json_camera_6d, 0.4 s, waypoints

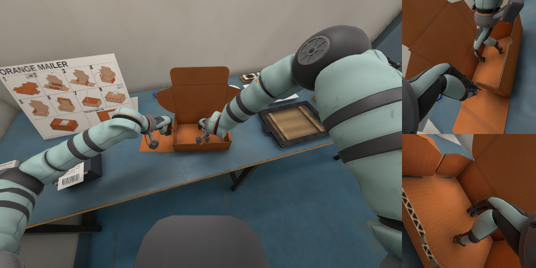R 13 -3 653, 0 55 83, -38 -77 51, 59, tips 12 4 104, 18 76 106, 3 75 105. L -131 -6 568, 5 50 87, -54 74 -40, 0, tips 12 -32 104, 18 -40 105, 3 -41 105. Base. Head 0 46. Camera 552, 0 -56 -83
{"right": {"position": [0.013, -0.003, 0.653], "rotation": [-0.923, 0.321, -0.211, -0.384, -0.768, 0.513], "gripper": 0.059, "thumb": [0.012, 0.004, 0.104], "index": [0.018, 0.076, 0.106], "middle": [0.003, 0.075, 0.105]}, "left": {"position": [-0.131, -0.006, 0.568], "rotation": [0.842, 0.444, -0.307, -0.537, 0.744, -0.397], "gripper": 0.000, "thumb": [0.012, -0.032, 0.104], "index": [0.018, -0.040, 0.105], "middle": [0.003, -0.041, 0.105]}, "base": [0.000, 0.000, 0.000], "head": [0.002, 0.799]}

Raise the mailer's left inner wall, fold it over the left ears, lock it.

{"right": {"position": [0.014, 0.005, 0.663], "rotation": [-0.921, 0.320, -0.220, -0.389, -0.760, 0.520], "gripper": 0.065, "thumb": [0.015, 0.001, 0.105], "index": [0.018, 0.076, 0.105], "middle": [0.003, 0.083, 0.107]}, "left": {"position": [-0.186, -0.031, 0.554], "rotation": [0.733, 0.556, -0.392, -0.676, 0.662, -0.323], "gripper": 0.048, "thumb": [0.012, -0.009, 0.105], "index": [0.018, -0.070, 0.106], "middle": [0.004, -0.069, 0.105]}, "base": [0.000, 0.000, 0.000], "head": [0.003, 0.798]}
